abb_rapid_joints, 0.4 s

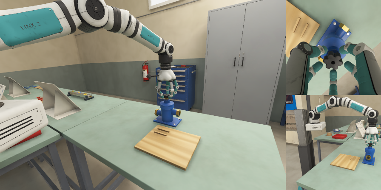R joints 35 63 51 0 66 6, 652 -412 175, 1 0 -100, 75 -66 0, 53, tips 0 -35 147, 33 -11 146, 21 28 147, -21 28 147, -33 -10 147. Torso joints 825. Base. Camera -103 -452 418, 93 23 -30, 21 -97 -8
MoveAbsJ [34.9,63.3,50.6,0.2,65.8,6.4], vmax, fine, tool0;
g_MoveTo 53.2;
Set_thumb [0.0,-34.6,146.6];
Set_index [32.6,-10.7,146.5];
Set_middle [20.7,27.7,146.6];
Set_ring [-20.5,27.9,146.6];
Set_little [-33.0,-10.3,146.6];
Set_torso [824.7];
Set_base [0.0,0.0,0.0];

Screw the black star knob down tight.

MoveAbsJ [35.0,63.2,50.8,0.5,65.5,-41.8], vmax, fine, tool0;
g_MoveTo 53.3;
Set_thumb [0.0,-34.9,146.7];
Set_index [32.6,-10.1,146.5];
Set_middle [20.4,28.1,147.3];
Set_ring [-21.0,28.6,146.7];
Set_little [-32.9,-10.3,146.7];
Set_base [-0.2,0.0,0.0];
